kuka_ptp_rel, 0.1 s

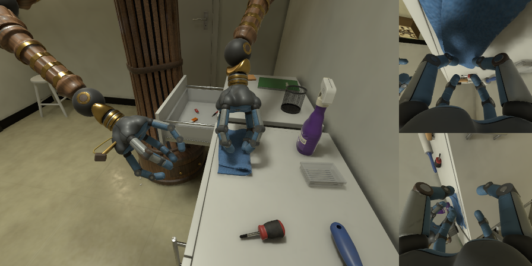R joints 67 77 -123 89 19 5 -76, 804 -354 831, 72 49 -50, -70 46 -55, 77, tips 0 -49 179, 49 0 179, 0 48 179, -48 0 179. L joints 3 87 -123 66 66 -28 9, 886 -167 852, 51 -35 -79, -6 90 -44, 50, tips 0 35 179, 35 0 179, 0 -35 179, -35 0 179. Torso joints 353. Camera 1188 -504 1223, -67 45 -59, 56 83 -1

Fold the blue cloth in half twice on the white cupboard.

R: PTP_REL {A1 0.88, A2 -2.10, A3 0.64, A4 -0.08, A5 -1.83, A6 0.02, A7 -1.97}
L: PTP_REL {A1 -0.11, A2 -0.33, A3 0.01, A4 -0.36, A5 -0.12, A6 0.12, A7 -0.10}
